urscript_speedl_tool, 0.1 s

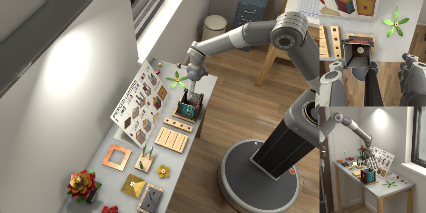R 163 1085 855, 4 99 11, 37 -11 92, 152, tips 0 -93 176, 30 91 178, 0 90 178, -30 91 178. Base. Camera 2154, -3 84 55, 100 3 0

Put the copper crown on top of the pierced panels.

speedl(in_tool([0.000, 0.000, 0.000, 0.00, 0.00, 0.00]), a=5)
rq_move(0)
set_thumb([0.000, 0.000, 0.000])
set_index([0.000, 0.000, 0.000])
set_middle([0.000, 0.000, 0.000])
set_ring([0.000, 0.000, 0.000])
set_base([0.037, 0.000, -0.07])
